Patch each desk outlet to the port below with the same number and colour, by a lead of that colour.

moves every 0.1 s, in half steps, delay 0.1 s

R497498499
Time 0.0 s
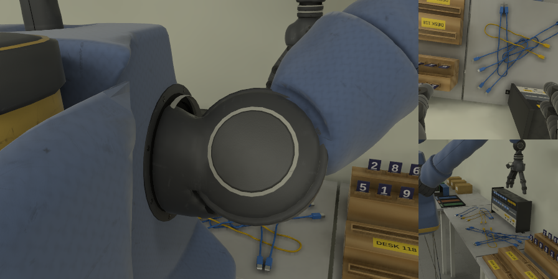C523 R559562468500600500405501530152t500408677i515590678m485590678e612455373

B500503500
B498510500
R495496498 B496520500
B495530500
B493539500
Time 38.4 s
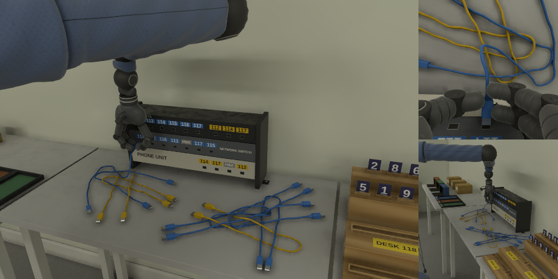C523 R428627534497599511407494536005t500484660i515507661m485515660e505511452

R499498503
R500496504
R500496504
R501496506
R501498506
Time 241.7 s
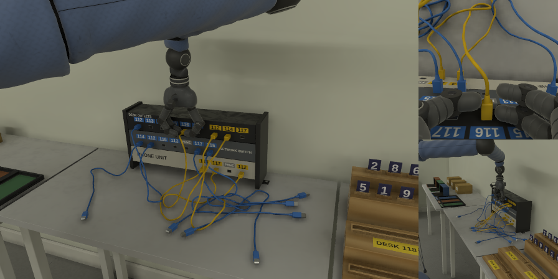C523 R473611520497600509407494535016t500481659i515519660m485519660e529496423

Rt500498500i500495500m500495500
Ri500495500m500495500
Ri500495500m500501500
Ri500495500
Ri500495500m500501499
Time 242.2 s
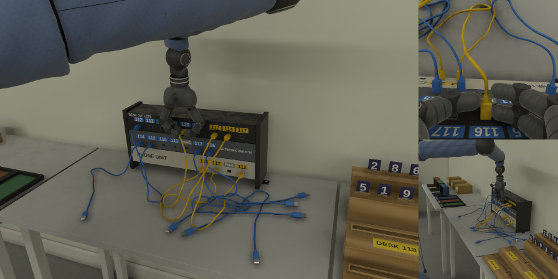C523 R472611520497600508407494535012t500479659i515512660m485516661e529496424

Rt500505498i500498498m500496498
Rt500513494i500492495m500489495
Rt500520489i500487491m500483491
Rt500521487i500484490m500482490
Rm500481490
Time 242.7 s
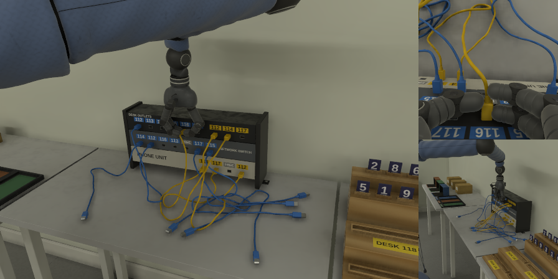C523 R473611520497600508407494535005t500483658i515507659m485515660e529496424

hold
Rt500520487i500485491m500480490
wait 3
R496496495
R496496491
R494496487
R493496485
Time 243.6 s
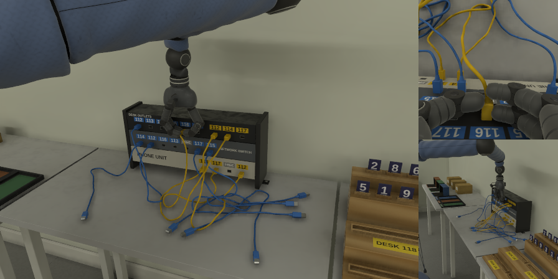C523 R473611520497600508407494535004t500484658i515506659m485514660e529496423

R492496482
R491496480
R492496482t500521486i500485490m500479489
R491498480
R490498478
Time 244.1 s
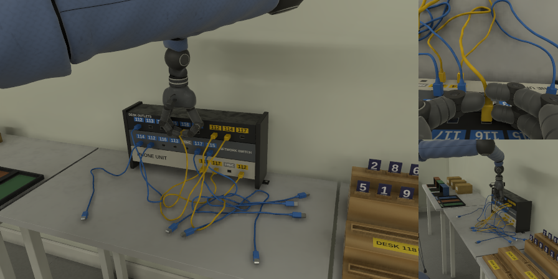C523 R472611519497600508407494536003t500484658i515505659m485514661e530496423

R490496478500498500500e501498497
R487498471
R485498467
R489498476
R492500482
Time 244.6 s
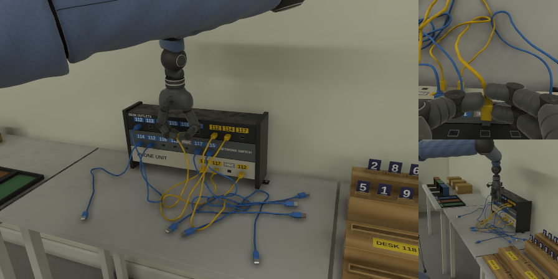C523 R470611513497600508406495535003t500484658i515504659m485514661e531495420

R492500488
hold
hold
R499496498
hold
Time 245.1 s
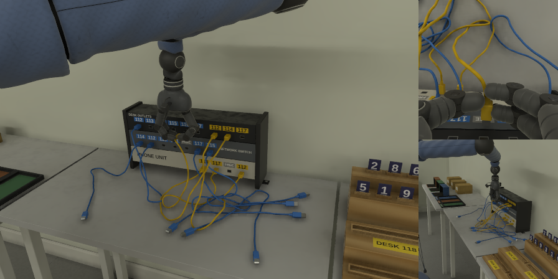C523 R469611511497600508406494535003t500484658i515504659m485514661e532495419

hold
hold
hold
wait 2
R501490478
R505480454498500501500
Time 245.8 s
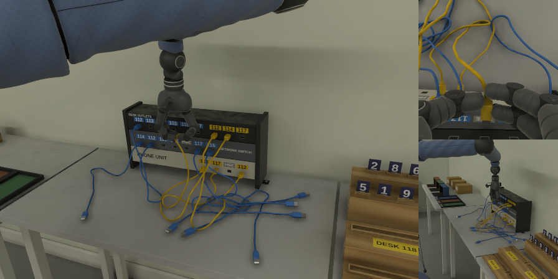C523 R469611511497600508406494535003t500484658i515504659m485514661e532495419

R515470432499502503500
R527466419499502503500e539490423
R549484420497502503500e543500412
R571506425496500506500e543514406
R589516439496500506500
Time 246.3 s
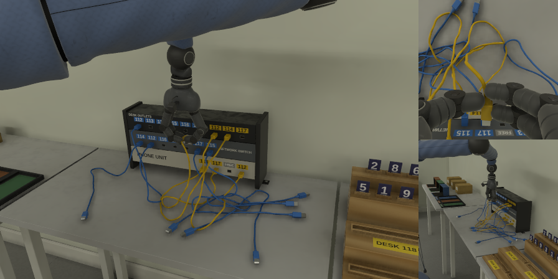C523 R476606494495600508407493536003t500484658i515504659m485514661e540494402

R599508448496502506500
R605496456495502504500
R605488470497502503500e519504432
R593488501
R579492532498500501500
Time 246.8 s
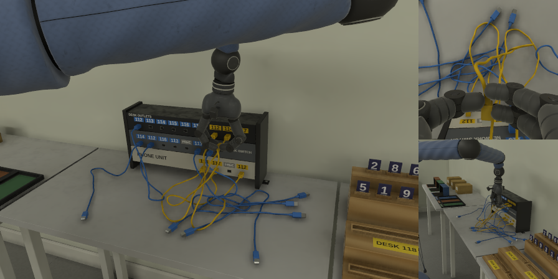C523 R505607481489599505408488537003t500484658i515504659m485514661e549498379

R554506555
R533514562
R519514551
R511504534e489496534
R503498516e493494519
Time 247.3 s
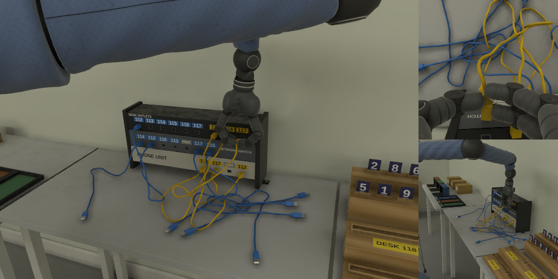C523 R517610494488599503408488537003t500484658i515504659m485514661e547498386

R500496504e497500508
Re500508504
hold
hold
hold
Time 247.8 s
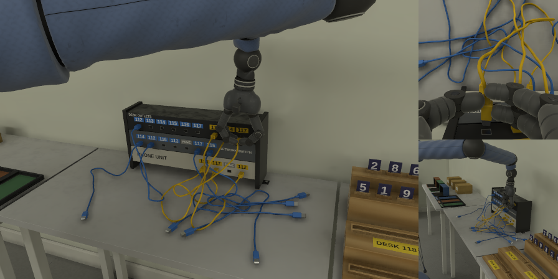C523 R517610496489599504408488537003t500484658i515504659m485514661e546497388

hold
R497496503499500498500
R497498508499500494500
R498498510
R499498507
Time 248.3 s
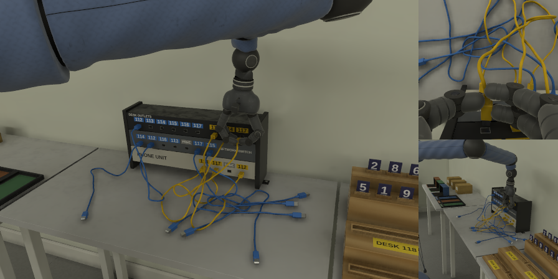C523 R517610497491600504408491537003t500484658i515504659m485514661e546497390

R502498504
R502498504
R500498504
R500500504
R501500506
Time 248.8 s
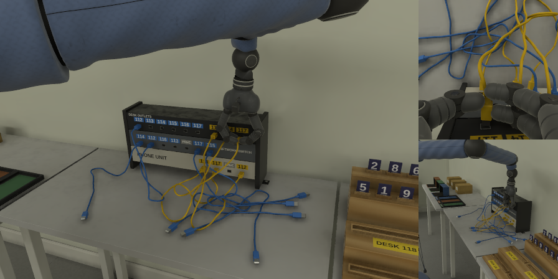C523 R518610498491600504408491537003t500484658i515504659m485514661e545497392

R501498506
R502498510498500496500
R503498512497498493500
hold
hold
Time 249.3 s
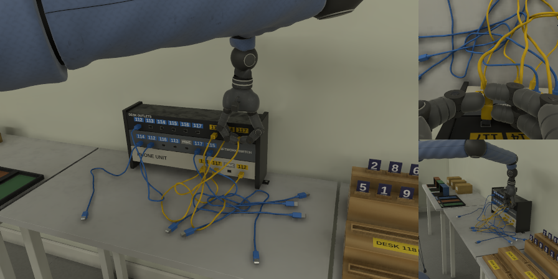C523 R518610499494600502407494536003t500484658i515504658m485514661e544497394

R502502510
hold
hold
R499500503
R495498494
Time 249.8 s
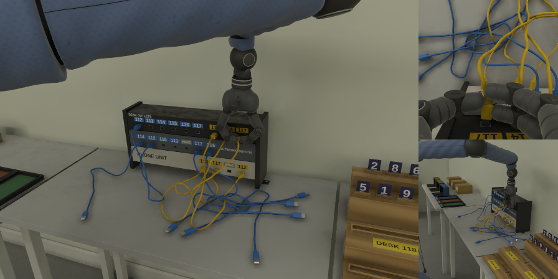C523 R518610499494600503407494537003t500484658i515504658m485514661e544497394

R491496484
R488492479
R488490475
R489490476
R492494484
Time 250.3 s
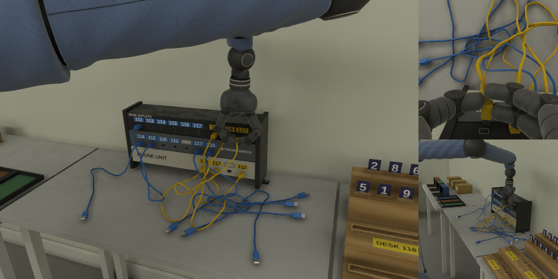C523 R516609495494600503407494536003t500484658i515504658m485514661e545497391

Re498494501
hold
hold
R497494499
hold
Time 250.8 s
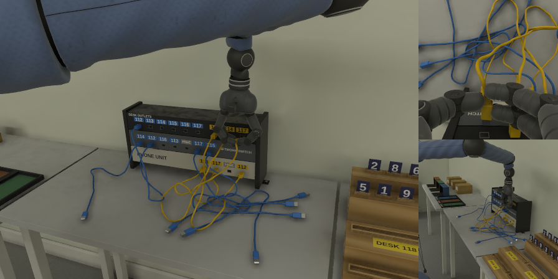C523 R516609494494600502407494536003t500484658i515504658m485514661e545495390

R498496501
R505500511503498501500
R509502520505498502500
R508502516
R504498509
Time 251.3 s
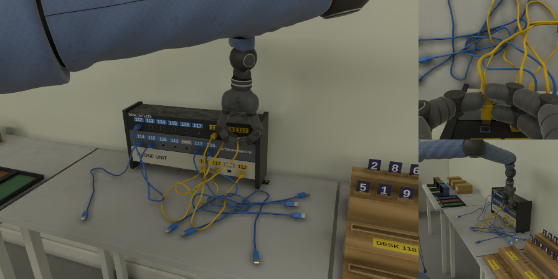C523 R518610497493600504407492536003t500484658i515504658m485514661e545496390

R501496506
R500498504
R499498503
R500498504
R500496504
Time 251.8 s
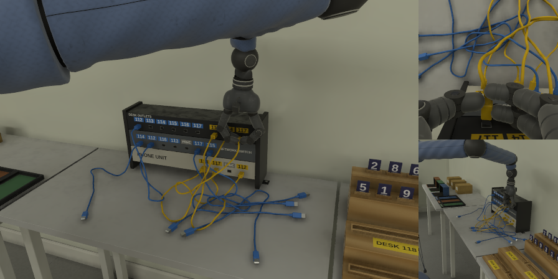C523 R518610499493600504407492536003t500484658i515504658m485514661e545496391

R501496506
R500498509498500496500
R501498511498500492500
R503498512
R502498510
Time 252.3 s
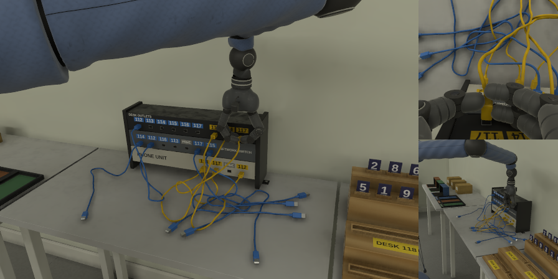C523 R519610499496600504407495536003t500484658i515504658m485514661e544496394

R502498508
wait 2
R503498512
R503498516
R505498520
R506500522
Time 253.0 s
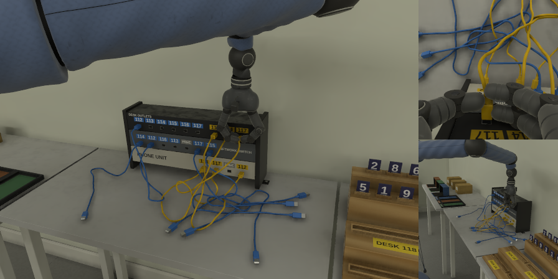C523 R519610500497600504407496535003t500484658i515504658m485514661e544496394

R507500525500500500500
R507500525
R508498527
R510498531
R511498533
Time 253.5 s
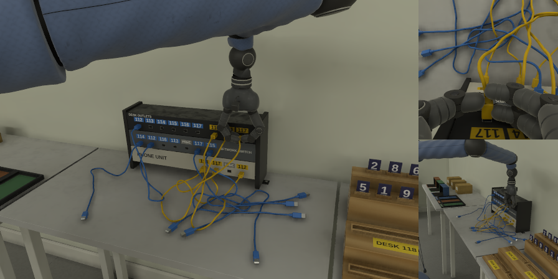C523 R519610500497600504406496535003t500484658i515504658m485515661e543496396

R512498536
hold
hold
hold
hold
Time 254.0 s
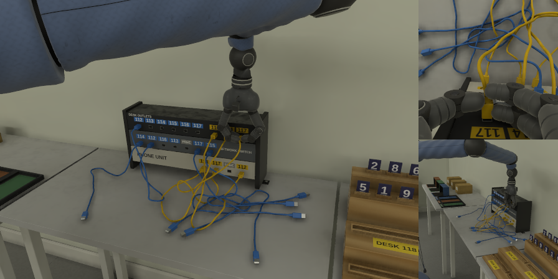C523 R519610501497600504406495535003t500484658i515505658m485515661e543497396

hold
R509498533
R504498518
R497498503
R496498500
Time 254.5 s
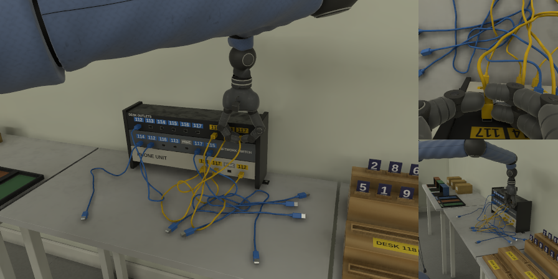C523 R519610500497600505406495535003t500484658i515505658m485515661e544497395

R496498502
hold
hold
R496500502503500501500
R497502499510500502500
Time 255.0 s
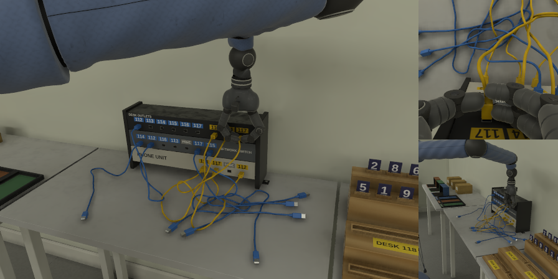C523 R519610500497600504407495535003t500484659i515504659m485514661e544497394

R497504499516500501500e515508460
R499504498515500500500
R497502499511500499500
hold
hold
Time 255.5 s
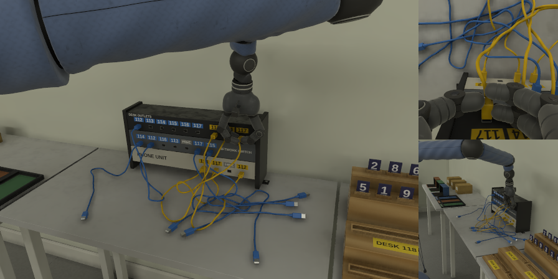C523 R519611500496599516407491535003t500484658i515505659m485515662e547498385

hold
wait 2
R499500503
R500502504
hold
hold
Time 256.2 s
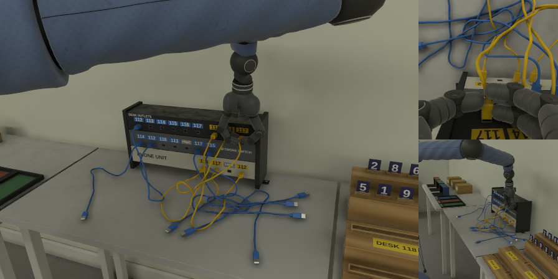C523 R519611500496599516407490535003t500484658i515505659m485515662e547498384

R502502508
R502502510
R504502514
R503502516
R505502520
R506502522
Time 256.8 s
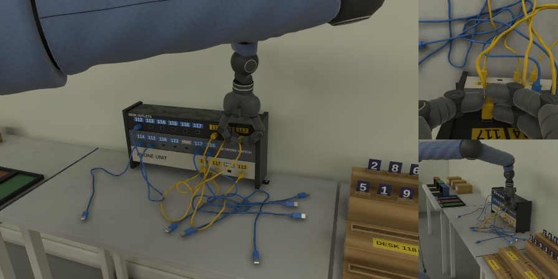C523 R519611501496599516407490534003t500484658i515505659m485515662e547499385

R507502525
R508502527
R509502529
R510502531497502499500
hold
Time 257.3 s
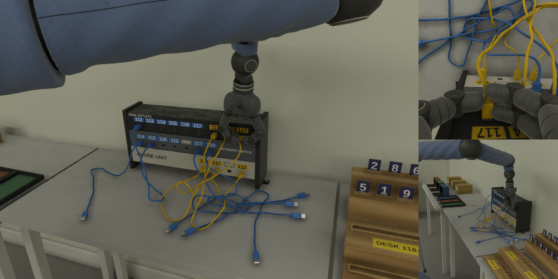C523 R520611502496598517406490534004t500484658i515505658m485515662e547499386

hold
hold
R503500512
R498500501
R497500497
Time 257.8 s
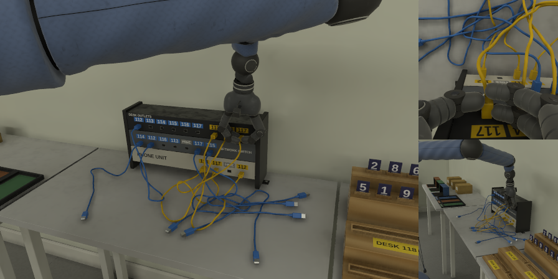C523 R520611502495598517407490534004t500484659i515505659m485515662e547499386

R497500497
R497500497
hold
hold
R497502499t500520487i500488491m500480488
Rt500510494i500499497m500490494
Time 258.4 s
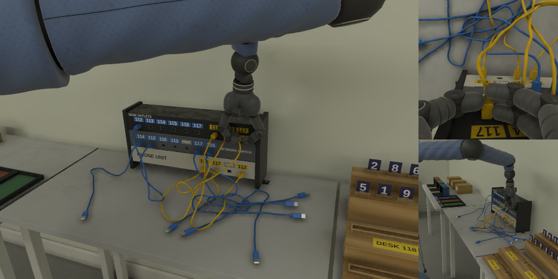C523 R519611502496599517407490535004t500484659i515505659m485515662e547499385

Rt500498499i500511500m500502497
Rt500494501i500515501m500506498
R497500499t500493501i500514501m500506498
R497496497t500494501i500510501m500506500
R491476484t500498500i500503501m500505501
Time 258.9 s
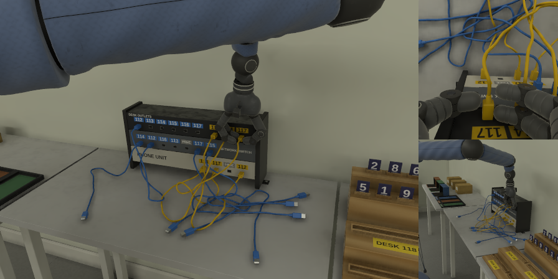C523 R520611502496599516407490535019t500478659i515520660m485519659e547499385

R483456468t500498499i500502500m500506501
R468442444m500503501
R457442425500496500500t500498500i500502500e513484441
R450462429498480501500
R447486443497460499500
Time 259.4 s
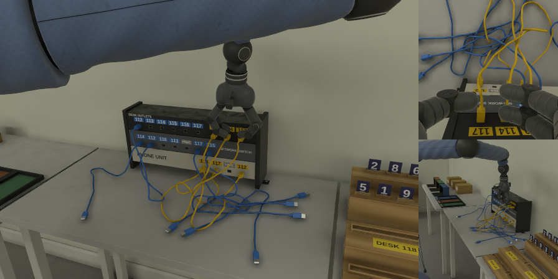C523 R514601491496599516406491534026t500476658i515523660m485525660e549496376

R445506453497440499500
R444514451497426499500e501502488
R449522446497418499500e503502488
R453528447497414499500e502506495
R461534449497414499500e501510502
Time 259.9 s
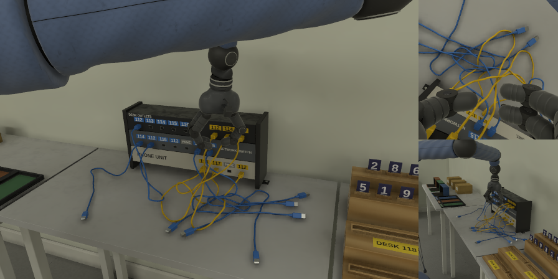C523 R500603476490599510404493472027t500475659i515524660m485525660e550495370

R465536452498414496500e499508507
R468536455498414496500e499508512
R468536455499412498500e499508512
R471538456501412497500e500508509
R473542455501414497500e502510508
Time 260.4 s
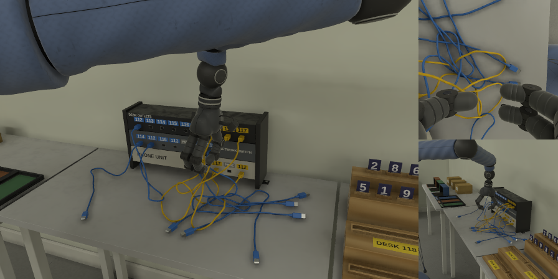C523 R491614463489599500453494412027t500475659i515524660m485525660e550497372

R472546453501414497500e501514511
R472550453502414499500e498514514
R473556455502416499500e500516513
R476560463504424498500e500522513
R481560473504438498500e499524516
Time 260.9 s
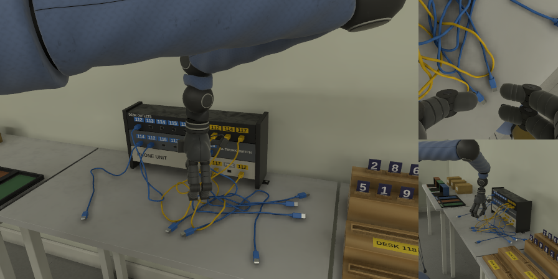C523 R485628452493600494529496404027t500475659i515524660m485525660e550500376

R490558483502454499500
R494556492502474499500
R497548495e500536504
R497528499e500530500
R499508498500500500500
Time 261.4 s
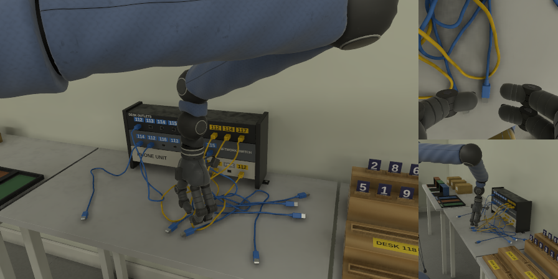C523 R483643448495600493555497416027t500475659i515524660m485525660e549506381

hold
R497496499
hold
hold
R495514498500498500500
R492530497500496500500
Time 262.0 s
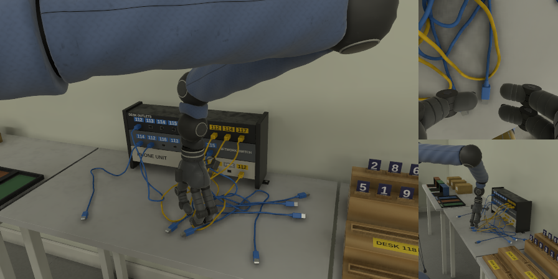C523 R483644449495600493555497416027t500475659i515524660m485525660e549508381

R492542497500494500500
R492542497502494499500
R494536496
R499524498
R506510504
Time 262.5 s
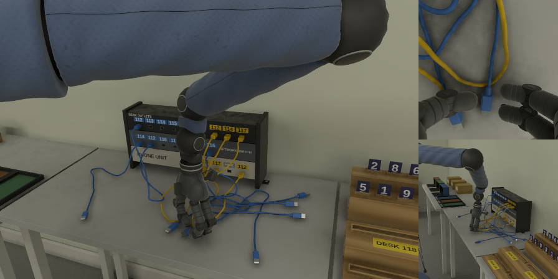C523 R482654448496600493558497419027t500475659i515524660m485525660e548513385

R512502508e502512490
R516498510e504514485
R515498509e504516485
R503498501e501510493
R488498492e499510498
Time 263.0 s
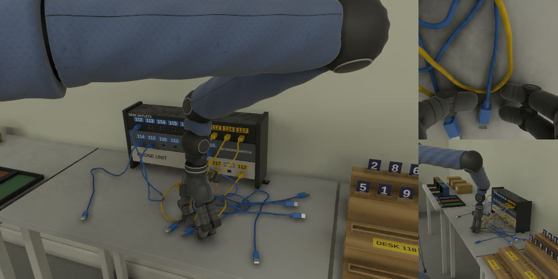C523 R485655450496600494558497419027t500475659i515524660m485525660e548516383

R482500489e498510501
R484504490e498512501
R490504493e498508501
Rt500499501
hold
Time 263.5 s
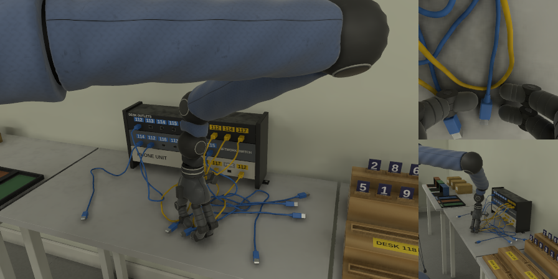C523 R483656449496600494558497419026t500475658i515523659m485525660e548517384

Rt500498501
Rt500503501i500497502m500495500
Rt500504501i500496501
Rm500495500
Rt500503501i500496501m500495500
Rt500502501i500496501m500495500
